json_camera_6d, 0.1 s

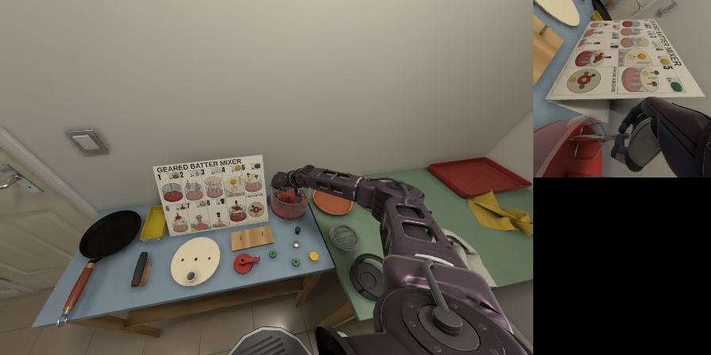R 55 50 780, 7 41 91, -93 -30 20, 0, tips 15 29 91, 16 46 92, 5 38 53, -9 36 47, -18 35 43. Base. Head -21 44. Camera 703, 0 -72 -70
{"arm": {"position": [0.055, 0.050, 0.780], "rotation": [-0.353, 0.862, -0.363, -0.933, -0.297, 0.203], "gripper": 0.000, "thumb": [0.015, 0.029, 0.091], "index": [0.016, 0.046, 0.092], "middle": [0.005, 0.038, 0.053], "ring": [-0.009, 0.036, 0.047], "little": [-0.018, 0.035, 0.043]}, "base": [0.000, 0.000, 0.000], "head": [-0.363, 0.769]}

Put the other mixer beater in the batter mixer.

{"arm": {"position": [0.055, 0.046, 0.777], "rotation": [-0.354, 0.862, -0.363, -0.933, -0.298, 0.203], "gripper": 0.000, "thumb": [0.015, 0.036, 0.087], "index": [0.017, 0.040, 0.089], "middle": [0.005, 0.038, 0.053], "ring": [-0.009, 0.035, 0.047], "little": [-0.018, 0.035, 0.043]}, "base": [0.000, 0.000, 0.000], "head": [-0.363, 0.769]}
